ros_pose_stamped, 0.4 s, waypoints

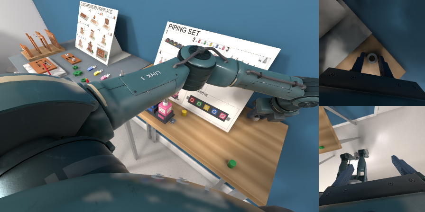R 287 -326 242, 0 0 -100, 0 -100 0, 110. L 608 3 18, 33 23 -91, 57 -82 0, 40. Base. Camera 90 54 434, 52 47 -72, 67 -75 0
right_pose: {position: {x: 0.2873, y: -0.3261, z: 0.2421}, orientation: {x: 1.000, y: 0.001, z: 0.002, w: 0.000}}
right_gripper: {position: 0.1100}
left_pose: {position: {x: 0.6076, y: 0.0028, z: 0.0176}, orientation: {x: -0.934, y: -0.292, z: -0.198, w: 0.061}}
left_gripper: {position: 0.0395}
base: {forward: 0.0000, left: 0.0000, turn_left: 0.000}

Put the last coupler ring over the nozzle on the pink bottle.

right_pose: {position: {x: 0.2874, y: -0.3263, z: 0.2419}, orientation: {x: 1.000, y: 0.000, z: 0.002, w: 0.000}}
left_pose: {position: {x: 0.6059, y: 0.0018, z: 0.0200}, orientation: {x: -0.933, y: -0.294, z: -0.198, w: 0.062}}
left_gripper: {position: 0.0231}
base: {forward: 0.0000, left: 0.0001, turn_left: 0.000}
